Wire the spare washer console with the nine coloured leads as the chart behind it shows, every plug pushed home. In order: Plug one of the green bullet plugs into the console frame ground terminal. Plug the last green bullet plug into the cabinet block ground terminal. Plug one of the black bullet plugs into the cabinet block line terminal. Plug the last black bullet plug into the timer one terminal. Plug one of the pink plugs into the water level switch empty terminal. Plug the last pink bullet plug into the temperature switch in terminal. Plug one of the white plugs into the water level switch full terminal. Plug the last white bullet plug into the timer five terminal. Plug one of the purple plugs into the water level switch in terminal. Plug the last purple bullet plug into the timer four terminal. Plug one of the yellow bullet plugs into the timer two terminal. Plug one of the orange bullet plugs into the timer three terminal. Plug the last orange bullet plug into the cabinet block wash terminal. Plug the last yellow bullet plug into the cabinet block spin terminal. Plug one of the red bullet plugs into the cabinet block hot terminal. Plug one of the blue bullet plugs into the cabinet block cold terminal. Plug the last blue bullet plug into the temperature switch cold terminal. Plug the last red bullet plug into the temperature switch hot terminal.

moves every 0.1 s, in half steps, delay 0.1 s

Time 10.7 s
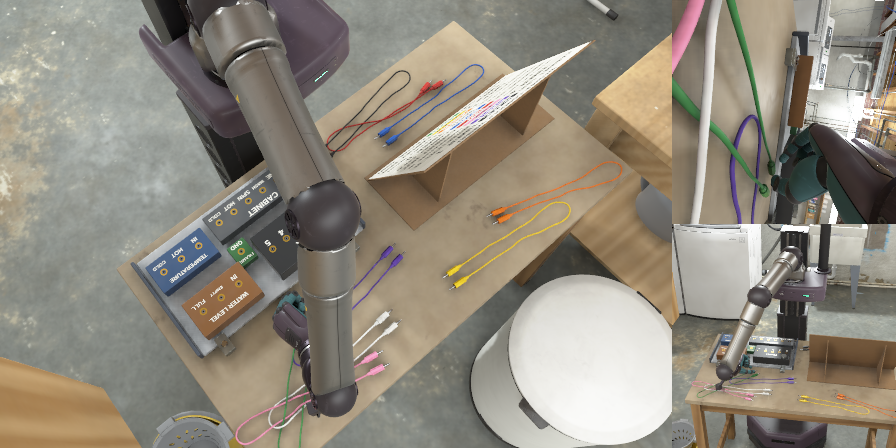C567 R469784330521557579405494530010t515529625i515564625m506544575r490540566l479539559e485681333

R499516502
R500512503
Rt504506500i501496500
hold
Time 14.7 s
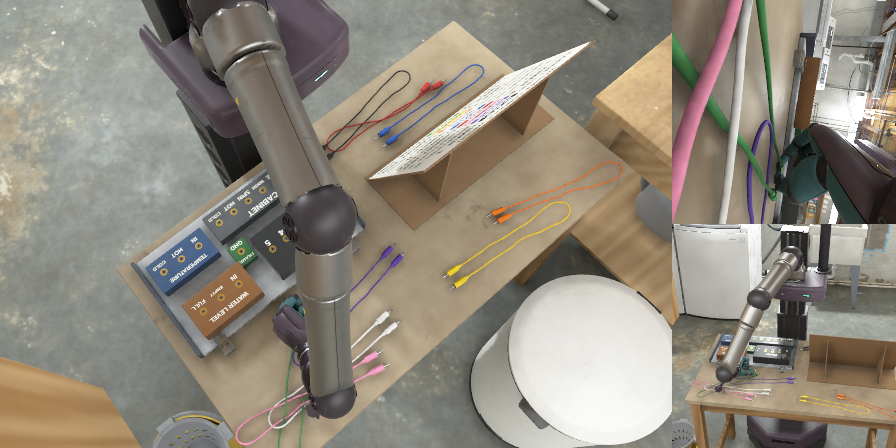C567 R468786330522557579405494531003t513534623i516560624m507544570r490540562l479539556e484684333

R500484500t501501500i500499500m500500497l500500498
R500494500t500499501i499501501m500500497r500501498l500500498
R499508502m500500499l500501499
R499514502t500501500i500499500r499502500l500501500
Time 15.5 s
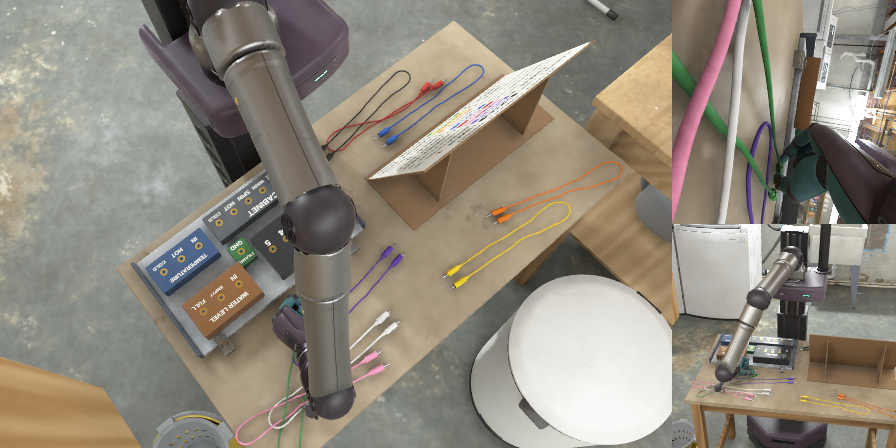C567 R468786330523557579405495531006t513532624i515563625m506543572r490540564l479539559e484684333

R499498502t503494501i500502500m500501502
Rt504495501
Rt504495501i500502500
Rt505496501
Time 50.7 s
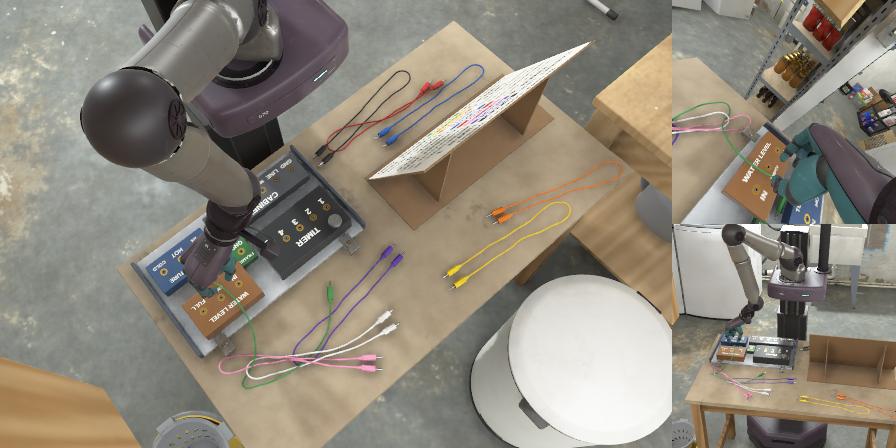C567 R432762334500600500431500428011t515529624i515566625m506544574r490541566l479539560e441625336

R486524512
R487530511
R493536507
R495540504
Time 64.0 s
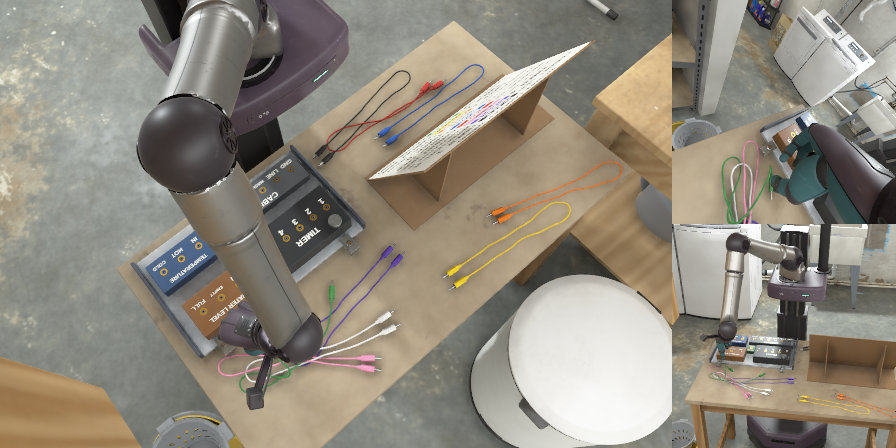C567 R447762305500600500407500537011t515529624i515565625m507544574r490540566l479539559e453632333

hold
hold
R500484503
R500468503
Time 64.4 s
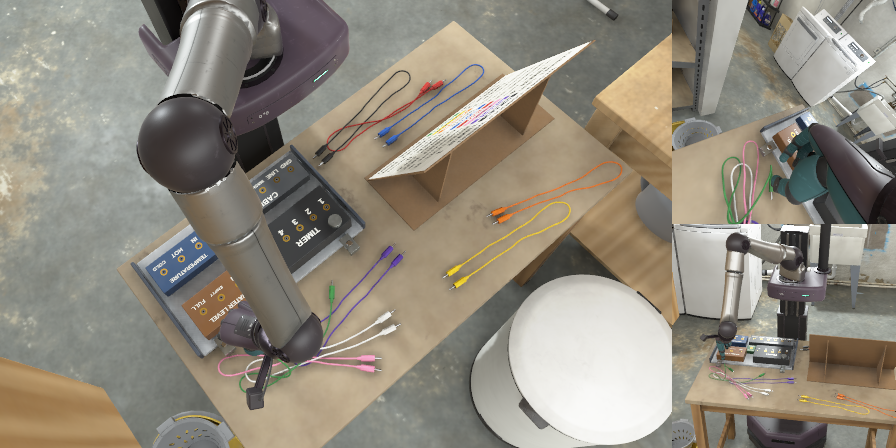C567 R447762305500600500407500537011t515529624i515565625m507544574r490540566l479539559e453632333

R502446504503498500500
R507436507507496497500
R530458524517490493500
R553488543529484491500
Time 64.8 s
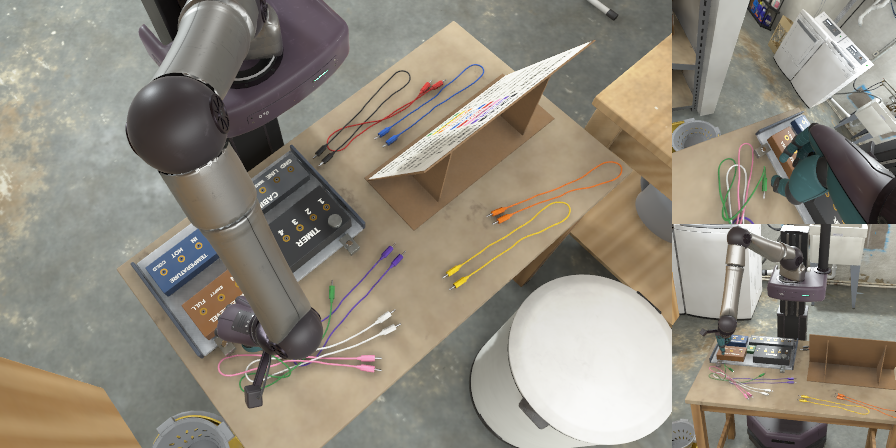C567 R448754306501600502407500536011t515529624i515565625m507544574r490540566l479539559e452627335

R569514554537480489500
R571524555540478489500
R568524553541478490500
R566524552541478490500
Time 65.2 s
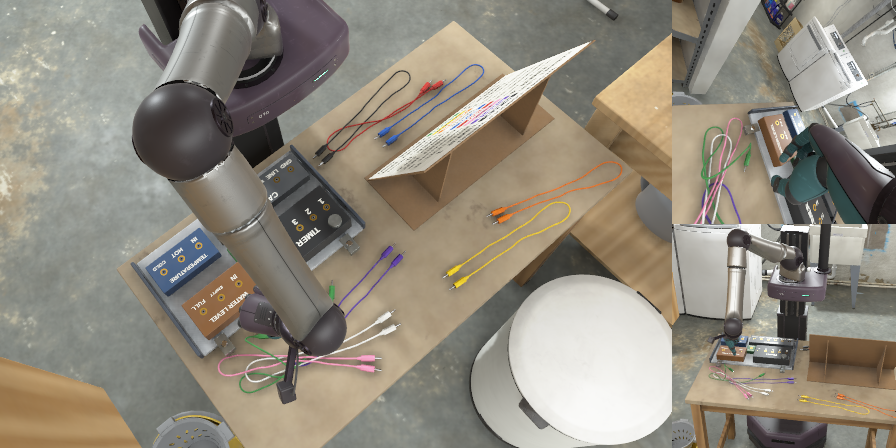C567 R459755315506597523403500525011t515529624i515565625m507544574r490540566l479539559e453629334

R568526553540478492500
R569528554542478493500e539562479
R573532556541476494500e548568480
R574538558540478496500e556574483
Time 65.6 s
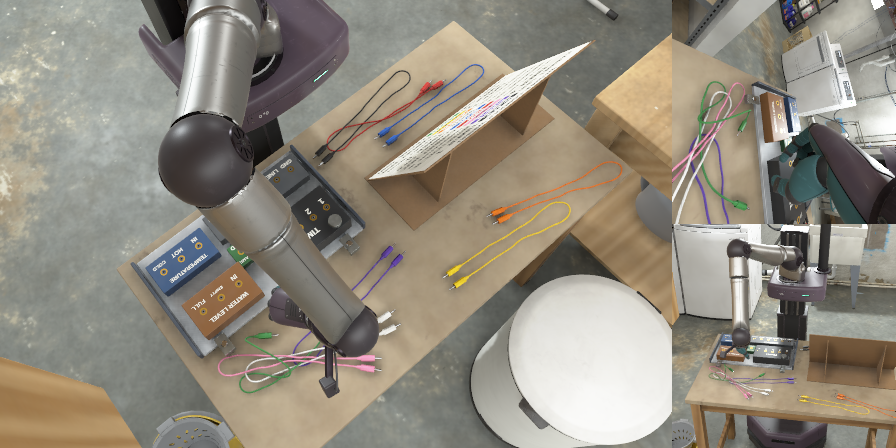C567 R470759324505589546401500512011t515529624i515565625m507544574r490540566l479539559e457637331

R568546553531482498500
R556550545521490498500
R535550530
R517542517
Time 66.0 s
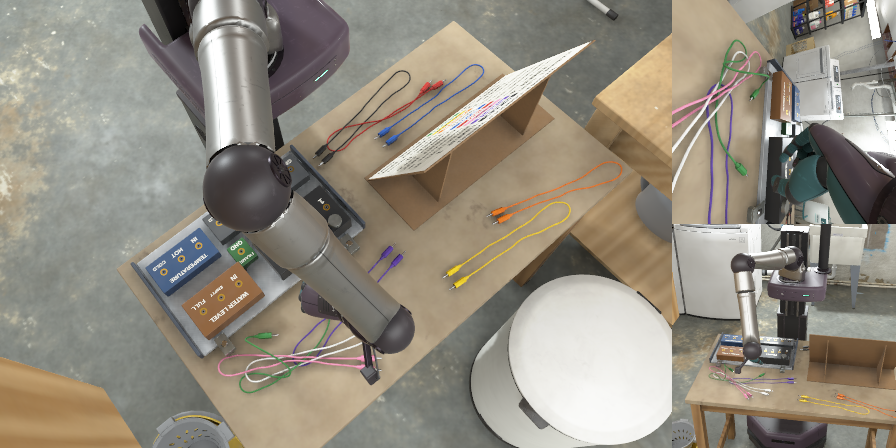C567 R481767333501579561400500502011t515529624i515565625m507544574r490540566l479539559e466649328

R504528508
hold
R499504502
hold
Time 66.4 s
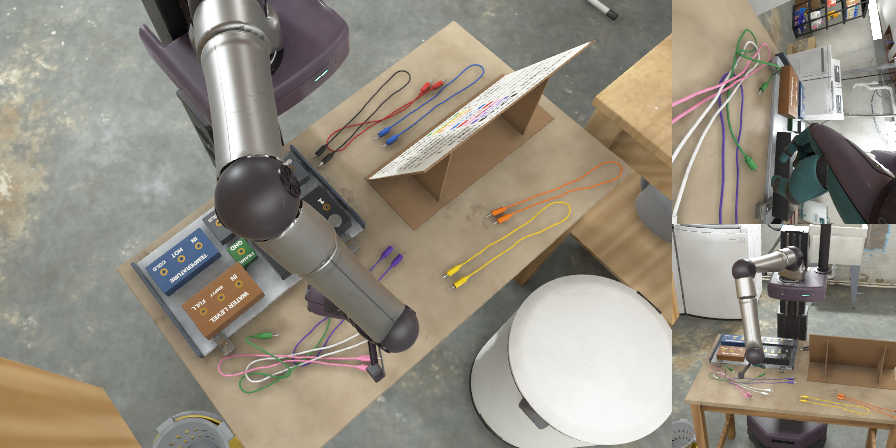C567 R483771334501579562400500502011t515529624i515565625m507544574r490540566l479539559e468655328

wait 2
R499512502510498503500
R499524502522498503500
R499534502531498505500
R498536499533498506500
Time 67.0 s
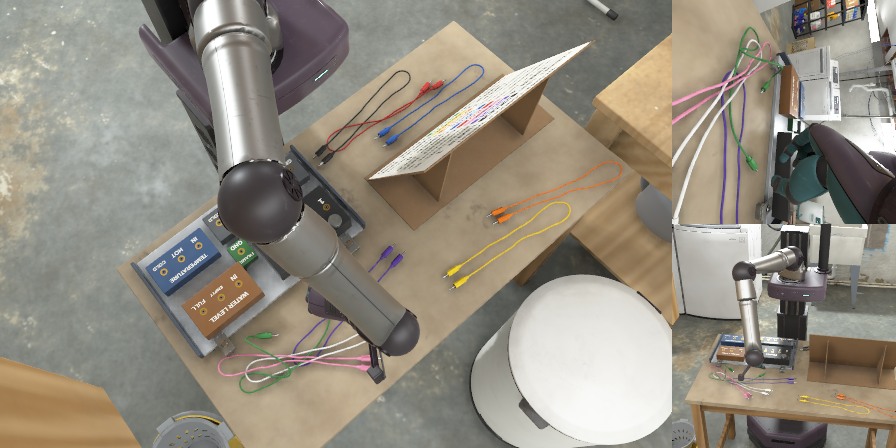C567 R483773335500576566400499502011t515529624i515565625m507544574r490540566l479539559e468659327

R498538499533498506500
R498538499533498506500
R499542502
R499544502
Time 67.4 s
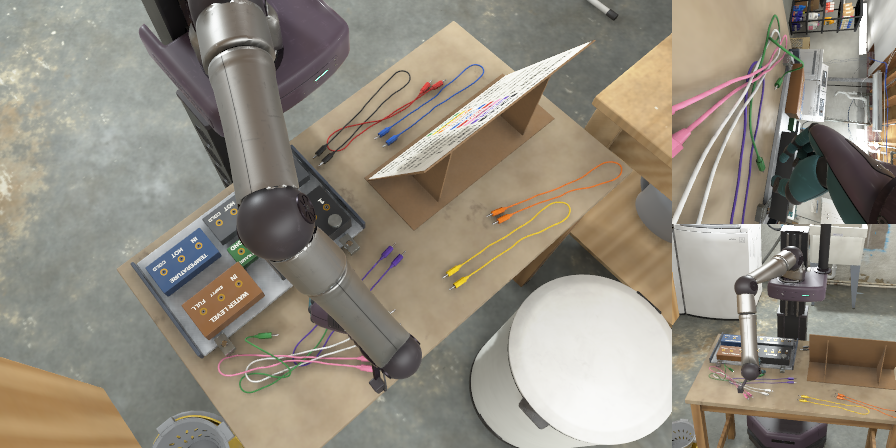C567 R483779334497561579400495500011t515529624i515565625m507544574r490540566l479539559e471674328

R498540503504500501500
R499534502
R499524502500500500500
R499516502
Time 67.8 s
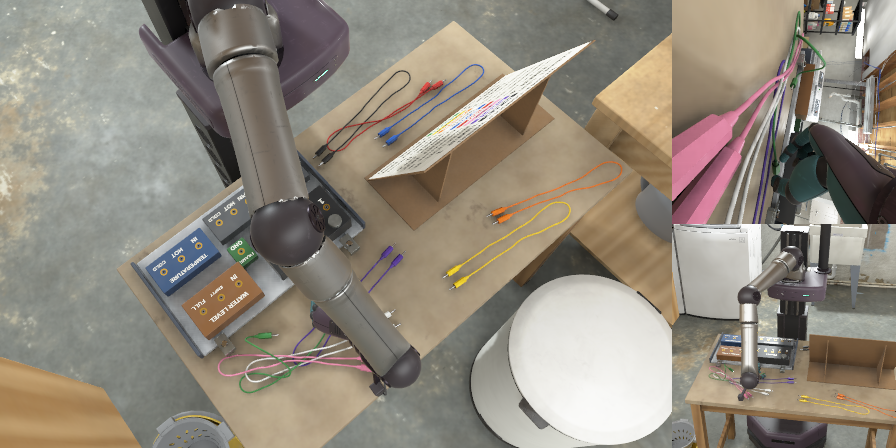C567 R482785335496557582400494499011t515529624i515565625m507544574r490540566l479539559e473684329

R499510502
Rt503505500i500495500
hold
Ri501494500
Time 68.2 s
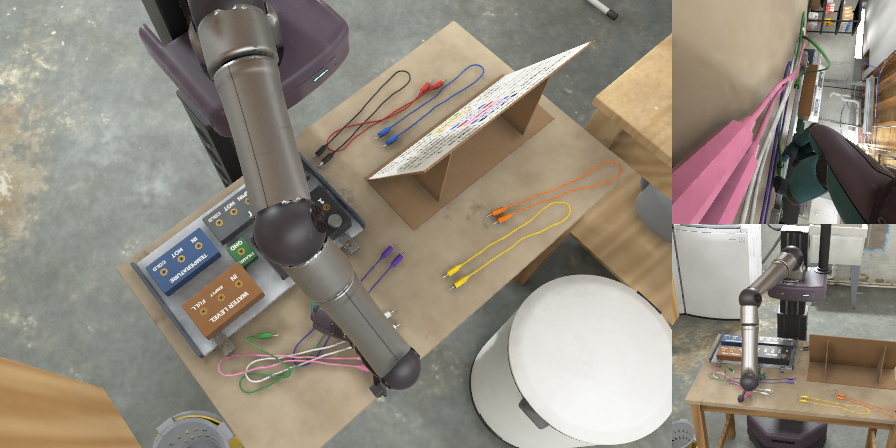C567 R483787334496557582400494500010t512529624i515565626m507544574r490540566l479539559e473686330

Rt503505500i501492499
Rt503505500i501492499
Rt503505500i501491499
Rt503505500i502490499
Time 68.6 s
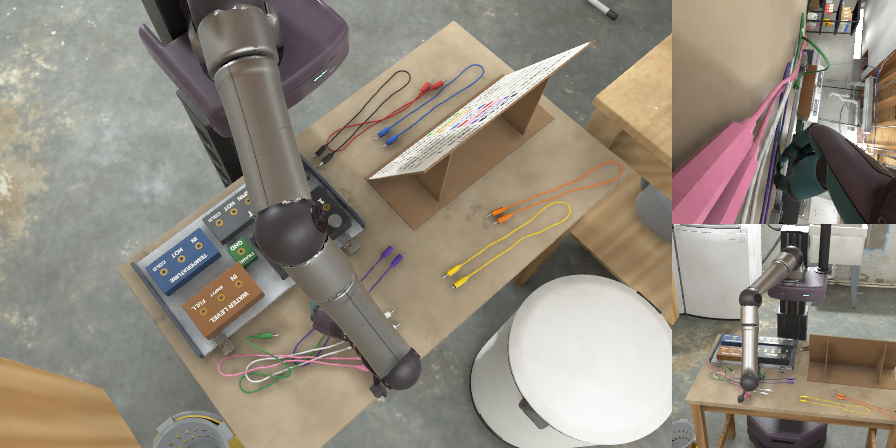C567 R482787334496556582400493499005t512534624i515564627m507544574r490540566l479539559e474686330

Rt503505500i502489499
Rt503505500i502488498
Ri502490498
Rt503505498i502487496r500500499
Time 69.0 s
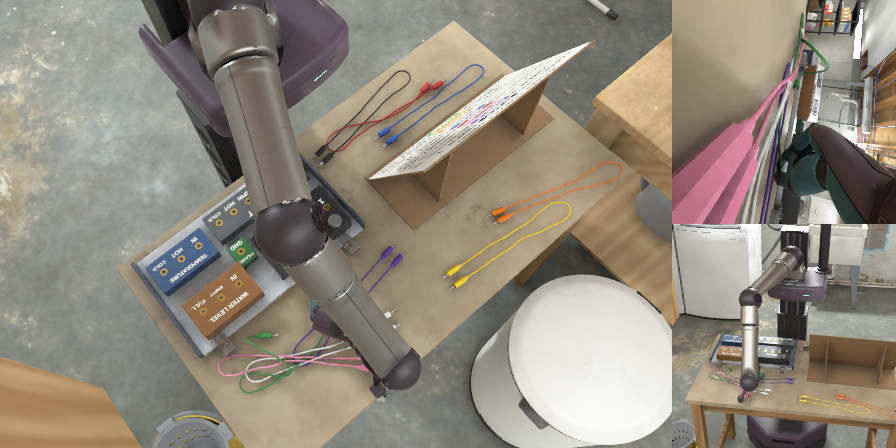C567 R482786334496556582400493499000t513537625i515561628m507544574r490540566l479539559e474686330

Rt503509497i503483495m500500497r500500497l500500498
R501510506t503509497i503482495l501500497
Rm500500497r500500497
Rm500500497r500500497l501501497
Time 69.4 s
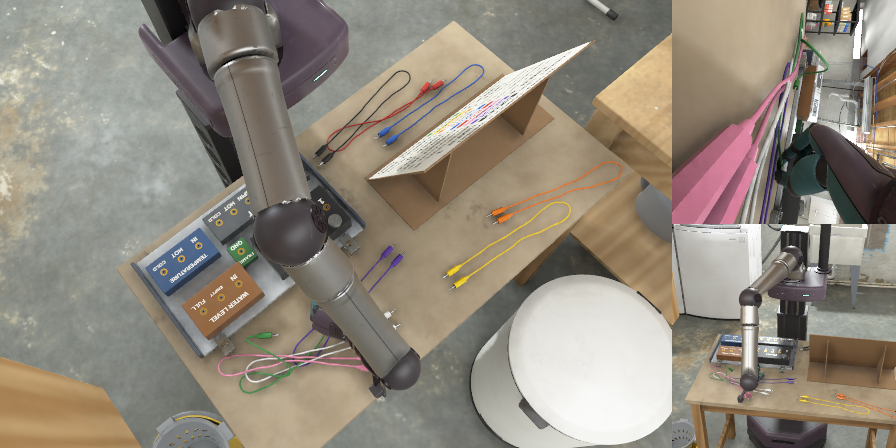C567 R482786334495556582400493499000t513538624i515561628m507544572r490540564l479539558e474686330

Rt503509497m500500497r500500497
hold
Rm500500497r500500497l500500498
hold
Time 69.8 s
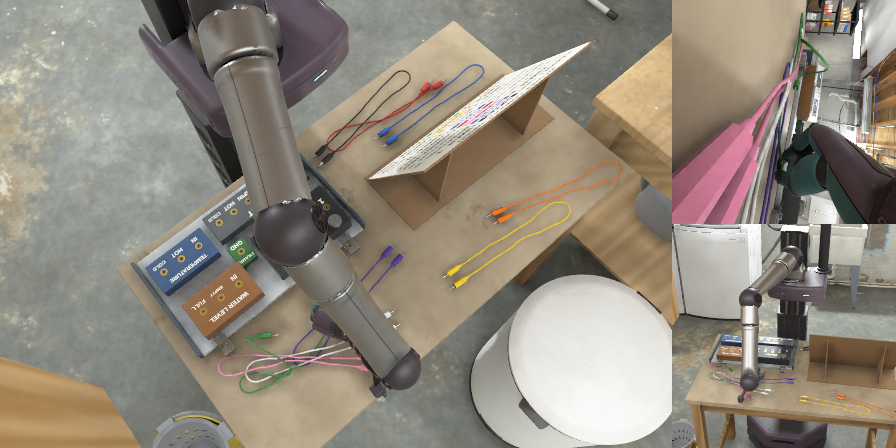C567 R482786334495556582400493499000t513539624i515561628m507544568r490540561l479540555e474687330

R499498504t503512496i504479493m500500497r500501497l500500498
R500478503i504478493m500500497l500501498
R499454502492502497500t503513496
R499430502485504497500t502512496i502483494m500501498r500501499e483402483
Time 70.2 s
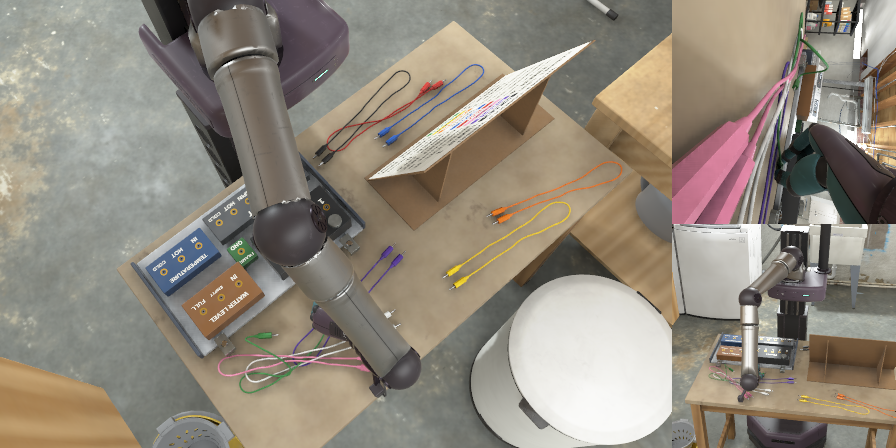C567 R482786334496557582400494499000t514538624i517559627m507544565r490541558l479540552e473685330

R496418502474506499500t502509497i500488496l500501499
R497418505464510499500t502508498i500490497m500501501r499502500l500501500
R495424507457512499500t503510497m500500502r499501501l500500501
R497428508454514499500t503511497
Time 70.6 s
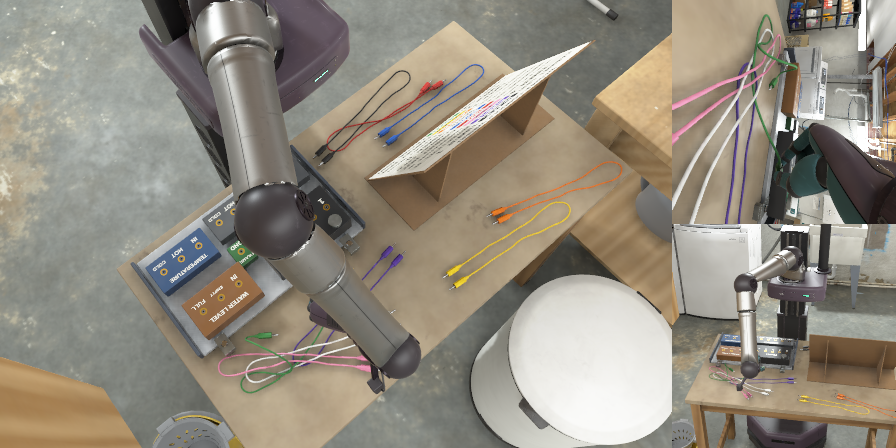C567 R482774334499567574400495503000t513536625i516557627m507545563r490542557l478542551e470667327

R496432509453514501500
R495434511453514501500t501510497m500500501
R489436512452514503500r500500501l501500501
R481440516453514504500
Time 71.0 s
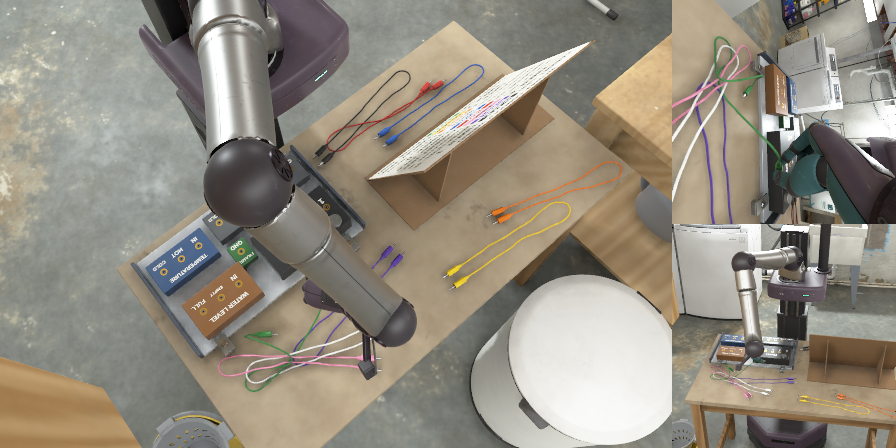C567 R482763335504585553401497512000t515536625i516558627m507545565r490542558l478541552e466645330

R473446520452514505500
R467454526454514506500
R460460528454514506500
R455468532455514508500
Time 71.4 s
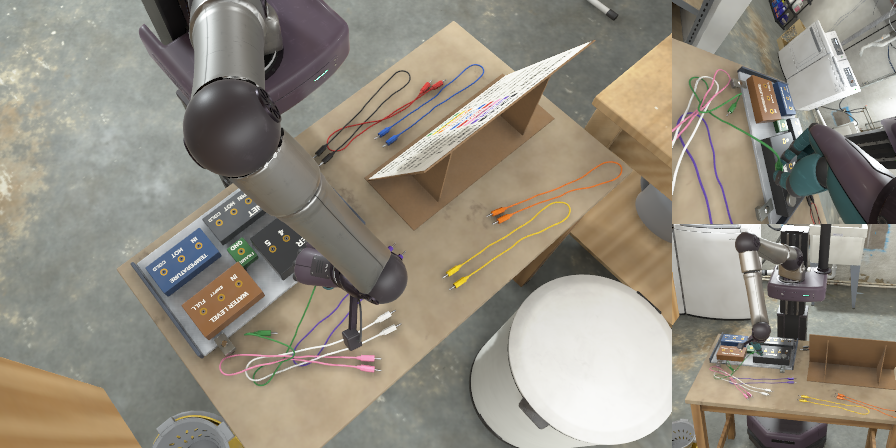C567 R478755336505596527402499521000t514536625i516558627m507545566r490542559l479541553e465627337

R450474533454514509500
R446482535453516511500
R443486538455516512500
R439490540455516515500
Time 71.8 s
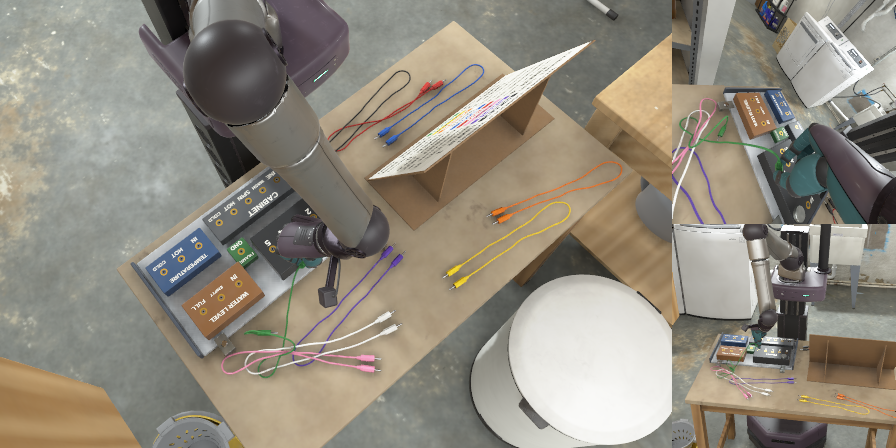C567 R470750341501600500404501529000t514536625i516558627m507545566r490542559l479541553e469616345

R437492541457518516500
R430494544457520516500
R423496546458522517500t500510497
R415500550459522520500t500511497e585530521
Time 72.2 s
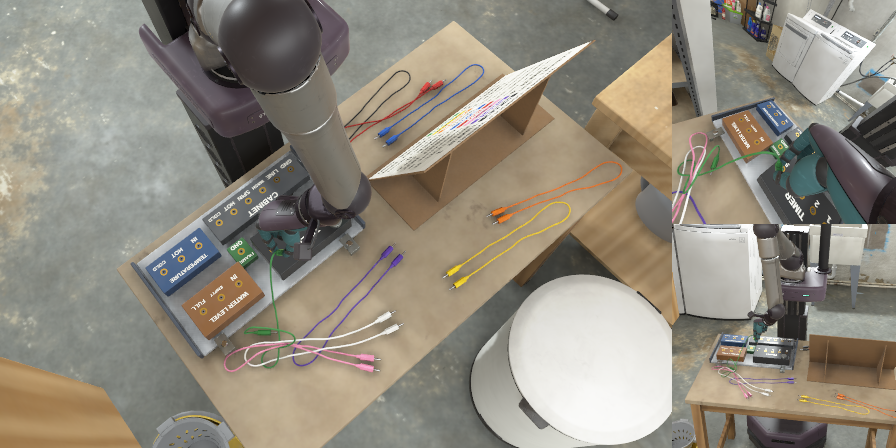C567 R460749346491596475407502538000t514536625i516558627m507545566r490542559l479541553e478613351

R410516551462524522500e597562508
R410540551468524521500t501512496
R423562543474522519500t501514495i502487496m500500499r500500499l500500499
R446578528484516513500t502515495i503486496m500500498r500500498
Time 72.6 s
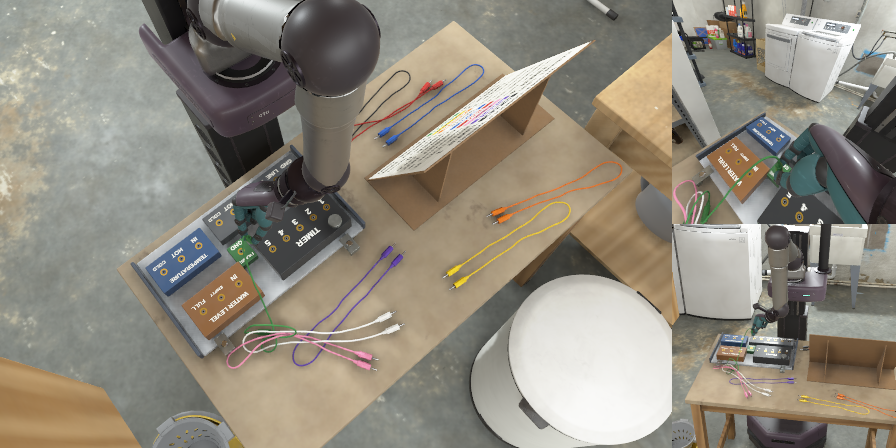C567 R445751354476587457413501550000t513537625i516558627m507545566r490542559l479541553e493622352

R470578515490510507500t502515495i503484495r500501498l500500498
R485566507t503516494i503483494r500501498
R495546504i502482494m500500499
Rt503514496i501485495
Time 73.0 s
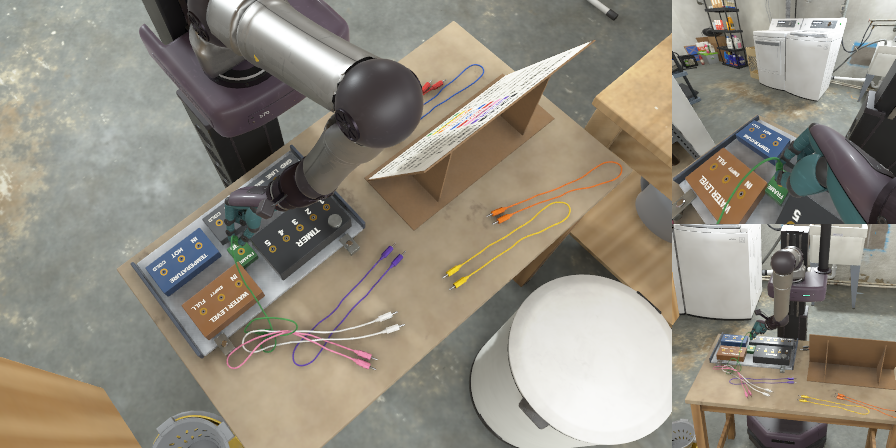C567 R438764357467581452417500556000t512537624i517558627m507545564r490543557l478541551e504642349

R499510502t503510498i500489497
Rt503508498i501490497m500500501r500500501l500500501
Rt504510497m500500502r500499501
Rt503510497r500499502l501500502
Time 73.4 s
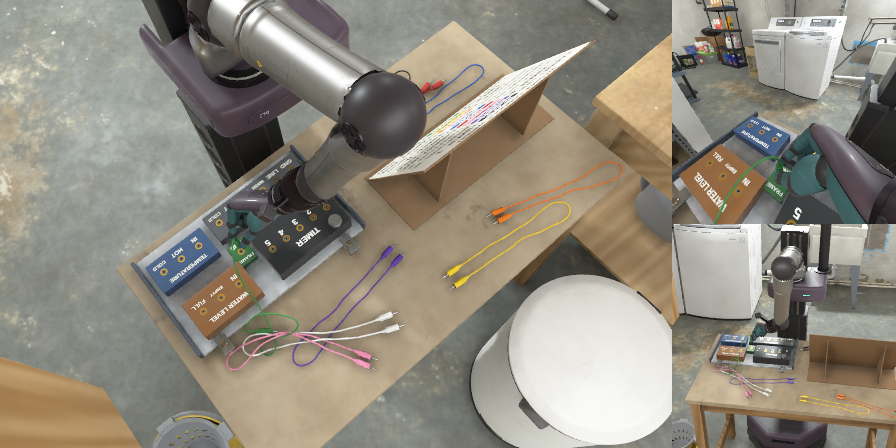C567 R438767357467581452417500556000t513537625i515558627m507545563r490543556l478541551e505646348

hold
hold
R497500500
hold
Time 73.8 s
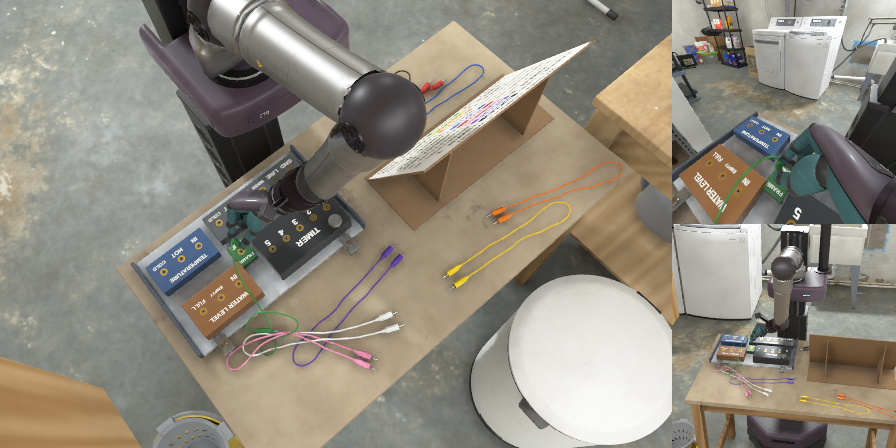C567 R438767357468582452417500556000t514537625i516558627m507545565r490542558l479541553e505646348

R496500499
hold
hold
hold
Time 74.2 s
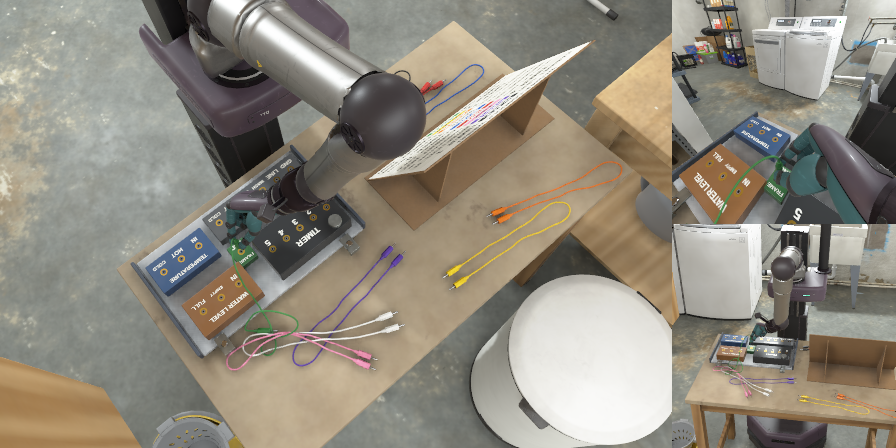C567 R437767357468582452417500556000t514537625i516558627m507545565r490542559l479541553e505646348

hold
hold
hold
hold
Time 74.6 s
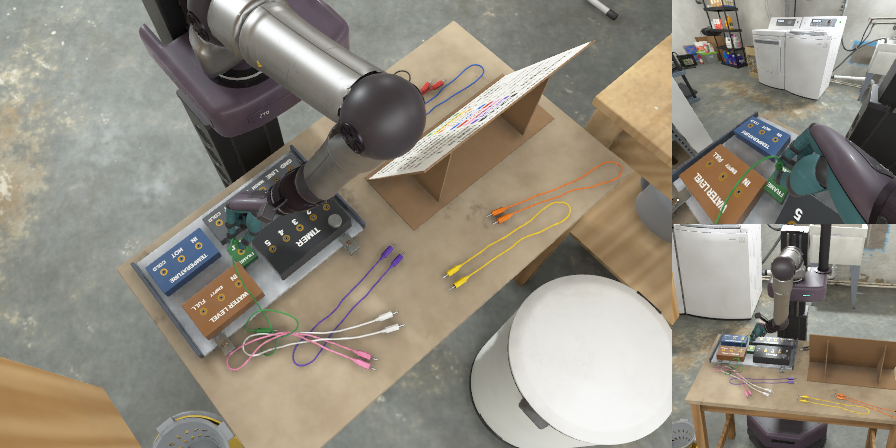C567 R437767357467582452417500556000t514537625i516558627m507545565r490542559l479541553e505646348

hold
hold
R498510503501502498500
R497520505502502497500
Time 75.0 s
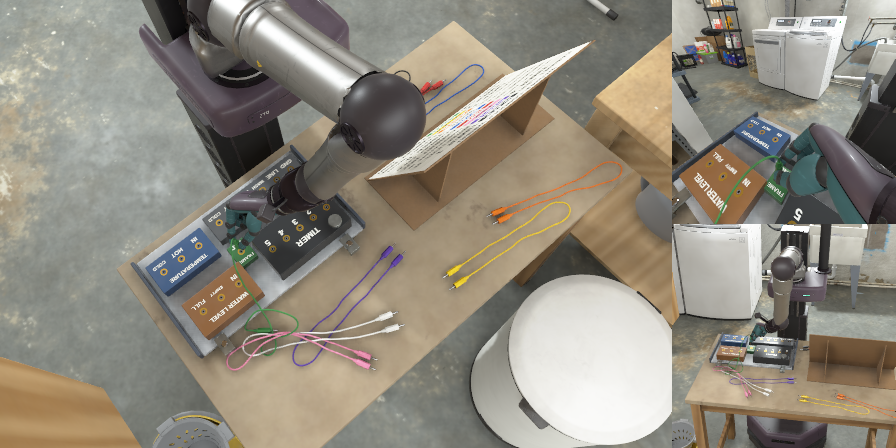C567 R437767357467582452417500556000t514537625i516558627m507545565r490542559l479541553e505646348

R495528504502504497500
R495530504503502495500
R496524502502502497500
R498516503
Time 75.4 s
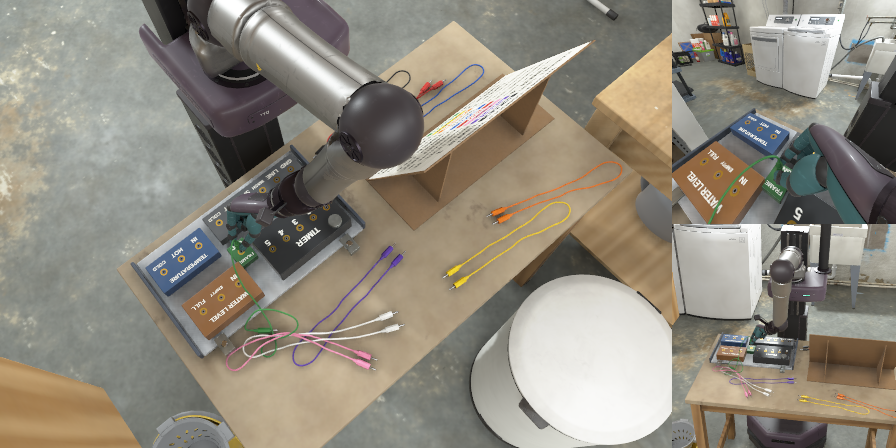C567 R437771357468583454418500557000t514537625i516558627m507545565r490542559l479541553e504649347

R499510502
R499508502
hold
hold
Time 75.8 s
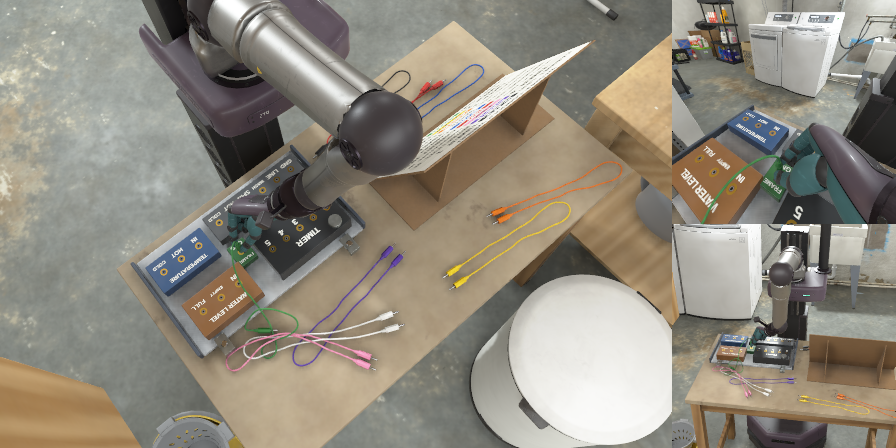C567 R437773358468583454418501558000t514537625i516558627m507545565r490542559l479541553e504652346

hold
hold
hold
R497504500
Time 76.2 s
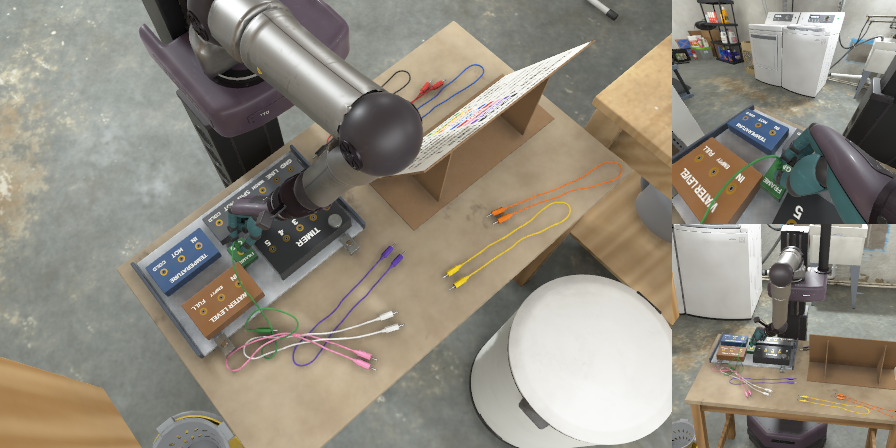C567 R437773358468583454418501557000t514537625i516558627m507545565r490542559l479541553e504652346

R497508500
hold
Rt501512496i501488497
Rt501514495i502487496m500500499r500501499l500500499
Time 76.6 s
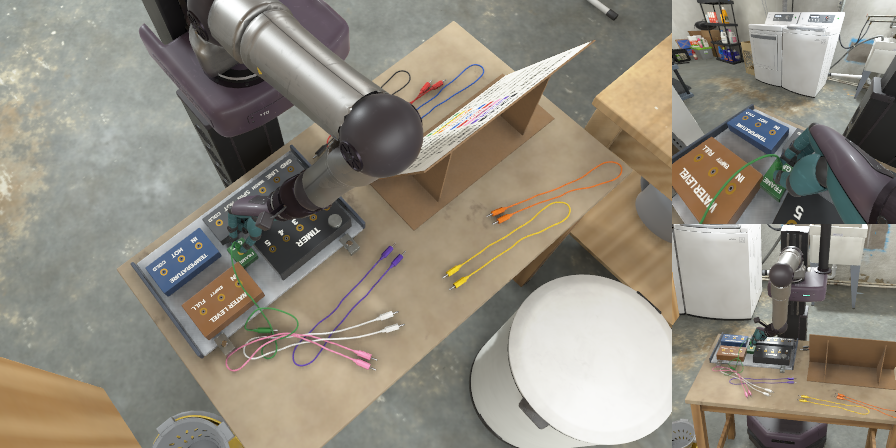C567 R437774358468583454418500557000t515537625i516558627m507545565r490542559l479541553e504652346

Rt501515495i502485495r500501498
Ri503483494m500500498l500500498
Rt501516495i503482494
Rt501516494i503481494r500500499
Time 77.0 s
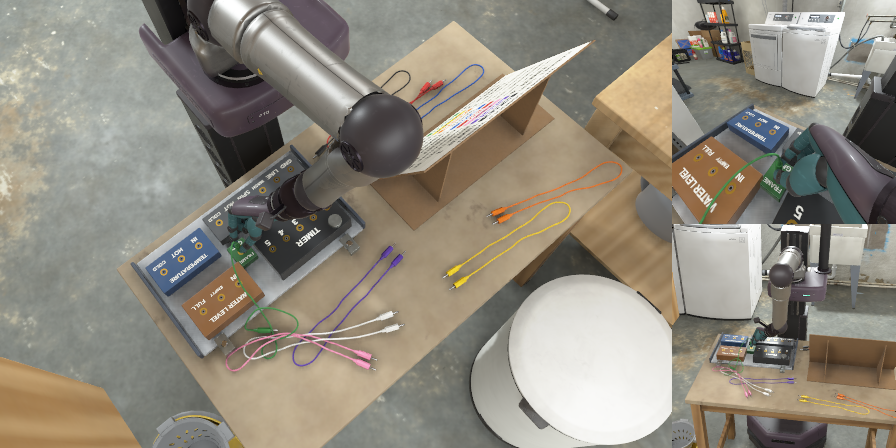C567 R437774358468583454418500557000t515538625i516559627m507545564r490543557l478541552e504653346

hold
R499504502t502524490i504474490
R499508502t503529486i506469486
R500512503t503530486i506468486
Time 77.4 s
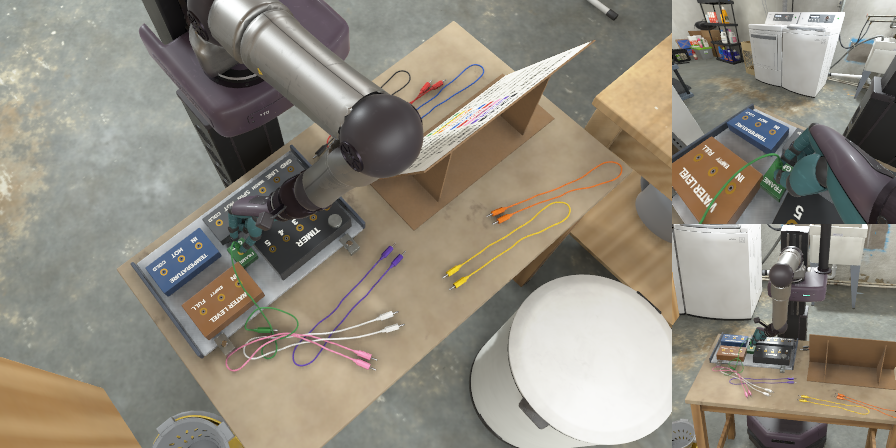C567 R437774358468583454418500557000t514538624i515558627m507545563r490543556l478541551e504653346

R500516503
R500514503t503528487l500501500
R500516500
R500518500
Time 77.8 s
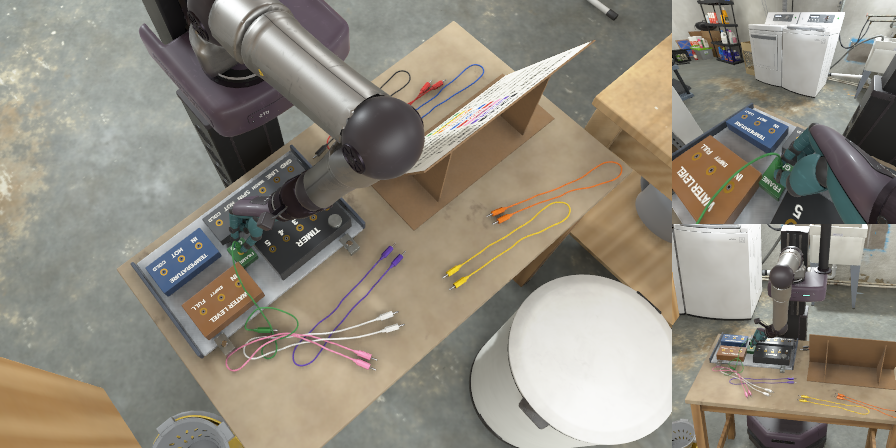C567 R437775358468583454418500557000t515538624i516558627m507545563r490543556l478541551e505654346

R500518500
hold
R497508493t506519491i506472486
Rt506513495i504478490
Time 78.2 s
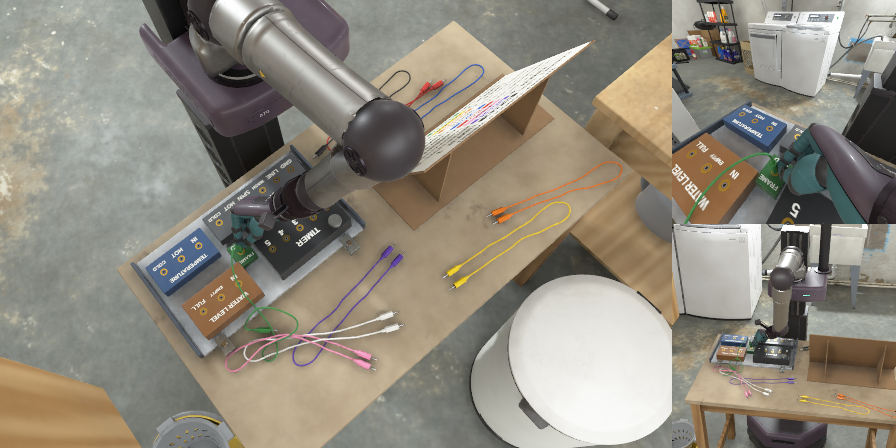C567 R437777359468583454418500558000t511546621i517553626m507545563r490543556l478542551e505656346

Rt505508497i503483493m500500501r500500501l501499501
Rt504503500i502489496m500500503r500499502l501499502
Rt504501500i501492497m500499504r500499503l501499503
Rm500499504r500499503l500499503
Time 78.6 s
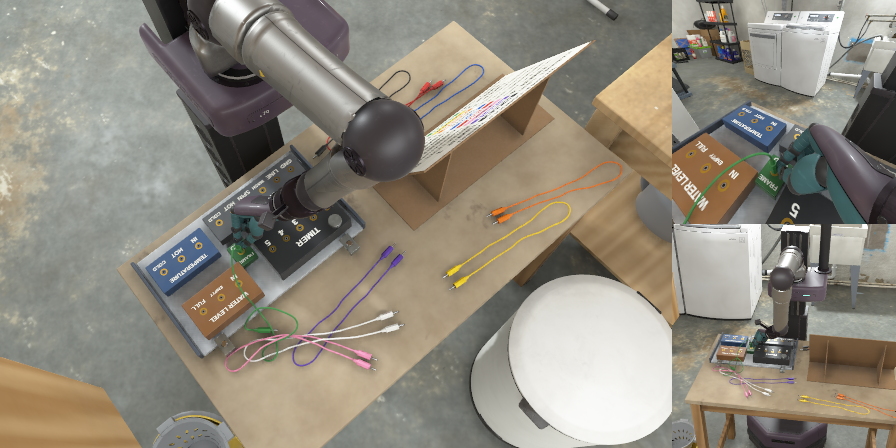C567 R437777359468583455418500558000t512545622i518553626m507545564r490542557l478541552e505656346

Ri501491497m500499503r500499503l500499503
R498502496m500500502
R499500502m500500502
Rt503498501i501494498m500500502r500500502l501500501
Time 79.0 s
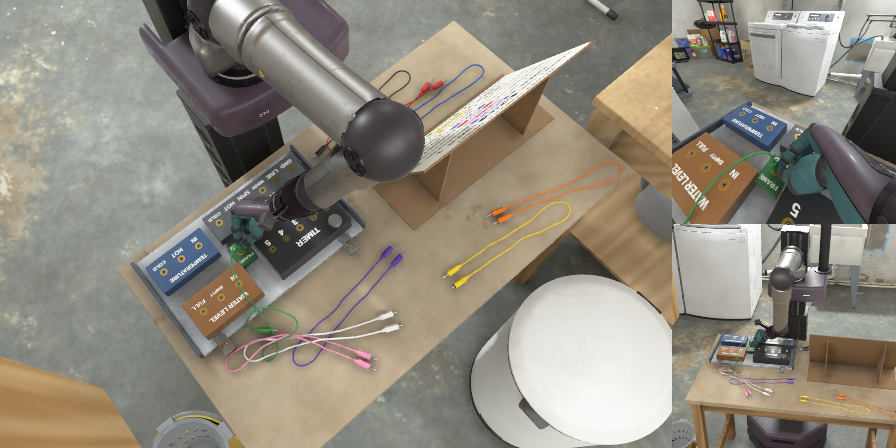C567 R437777359469583455418501558000t512545622i516554626m507544569r490541561l478540556e505656346

Rt503492501i500503499m500500504l501499502
Rt503487502i499510500m500500504r500500502l501499503
R498500499t502486502m500500504r500500502
Rt501488501i499507500r500500502l500500502
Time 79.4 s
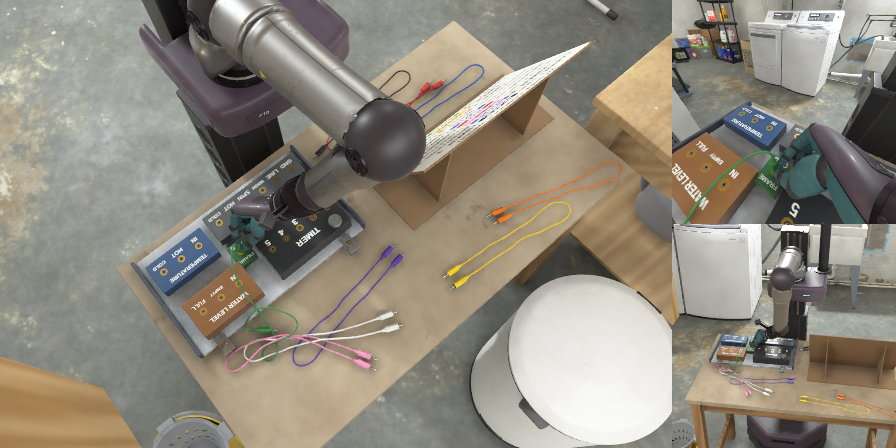C567 R438777359469583454418501557000t515536624i516559626m507543573r490541563l479539558e506656346

Rt500492501r500500502
Rt500495500
Rr500499501
Rt499499500
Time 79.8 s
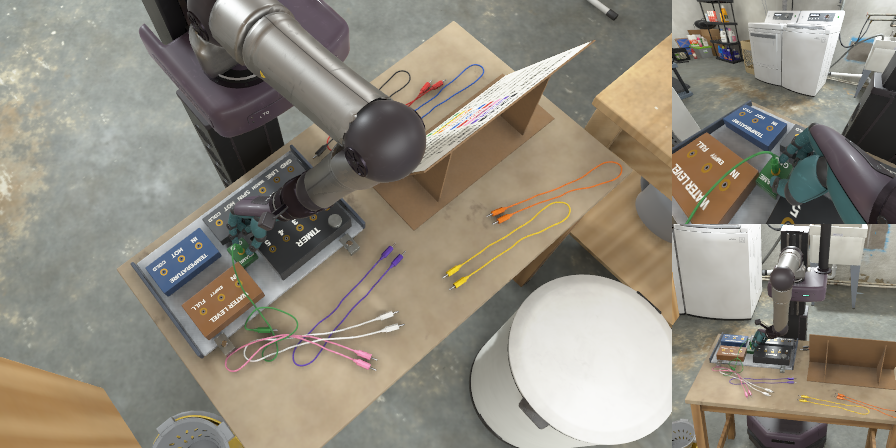C567 R437777359469583454418501557012t516527625i515563625m507543575r490541566l479539559e506656346

Rt499500500
Rt499501500
Rt499502500
Rt498503500
hold
R497494500499500502500t498502500
R497484498495500504500t498502500
R497474493494500505500
R496466492493498507500t501501500
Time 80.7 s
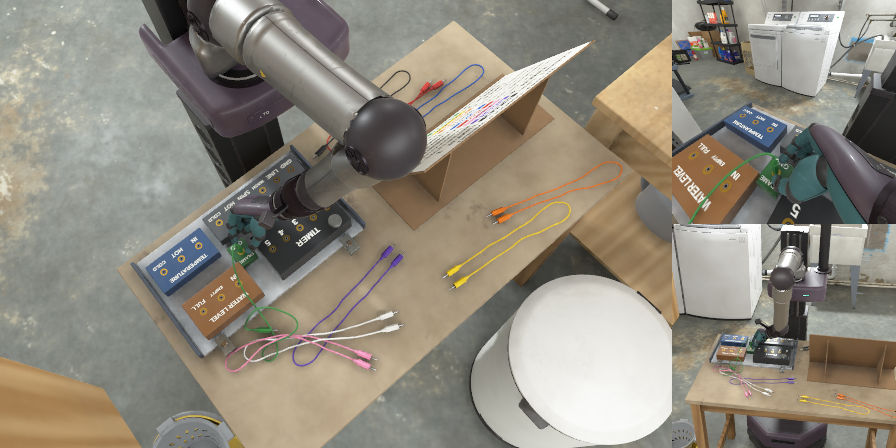C567 R437776359468582453418500558009t514530625i515563625m507543575r490540566l479539559e506655346

R496470492493498507500t501500500
R496480495
R497492498496500502500
hold
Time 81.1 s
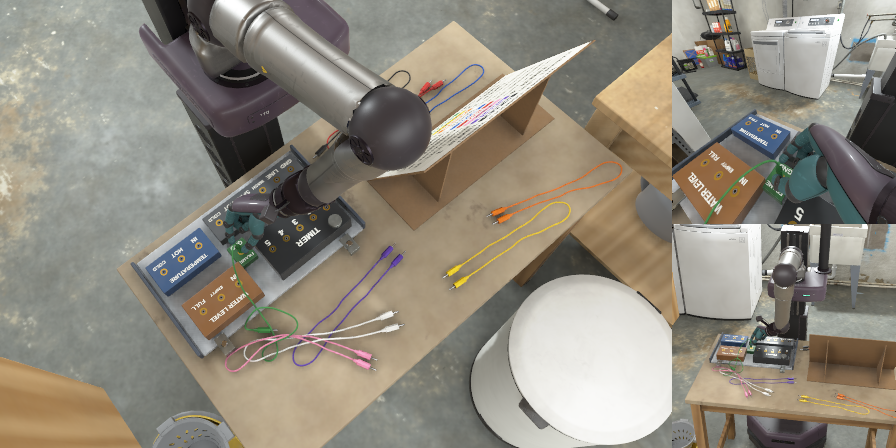C567 R437771357465579450418500557008t515530625i515563625m507543575r490540566l479539559e507652348

Rt500506500i500495500
hold
Rt500506500i500495500
Rt500505500i501494500
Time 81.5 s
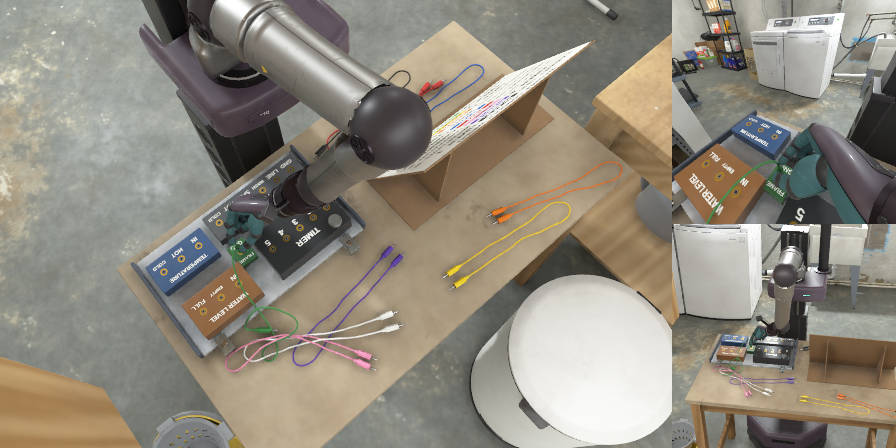C567 R437771357465579450418500557001t515535625i516559626m507543575r490540566l479539559e507652348

Rt500505500i501495500
Rt500501499i500498499
Rt501505498i501495498m500500499r500500499l500500499
Rt501508497i501493497m500500497r500500497l500500498
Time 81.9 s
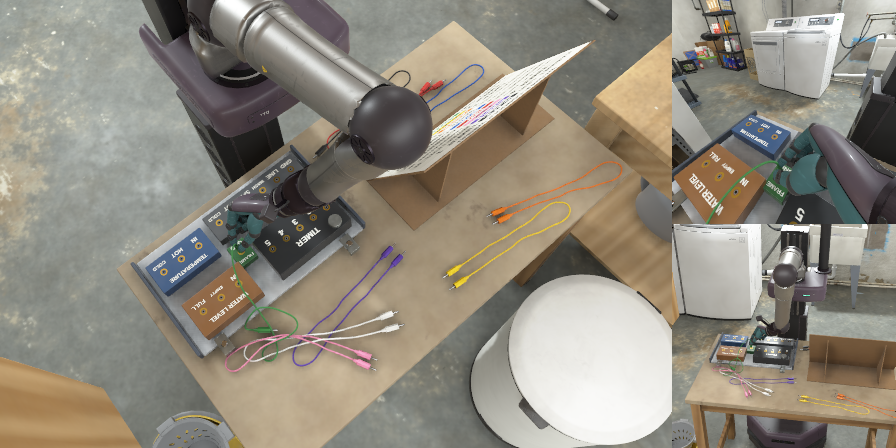C567 R437771357465579450418500557000t515537625i516557626m507543575r490540566l479539559e507652348

Rl500500497
R497504500t500507498m500500497r500500497
R499508502t500505499i501495499m500500497r500500497l501501498
R499512502m500500497l501501498
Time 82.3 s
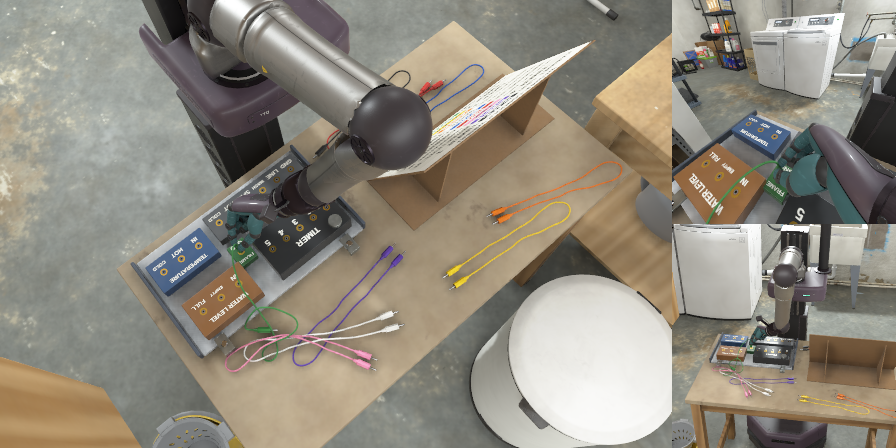C567 R437771357465579450418500557000t515538624i516556625m507544571r490540562l479539557e507652348

R499512502t500506498i501494498m500500497r500501498l500501498
R499512502t500508497i501493497m500500497r500501498l500501498
Rm500500497
Rr499501498
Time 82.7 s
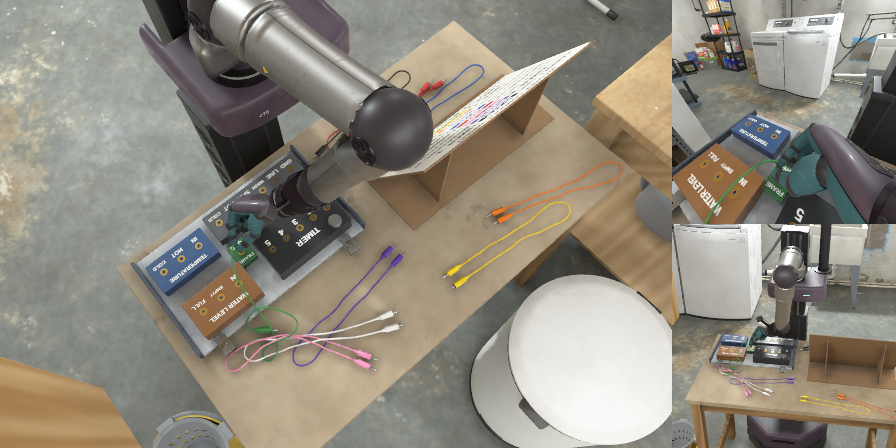C567 R437772358465579449418500557000t517538624i517555625m507544567r491541560l479541554e508653348

Rr499501499
hold
Rm500500501r500500501
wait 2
R500510500
R501512498
R501514498
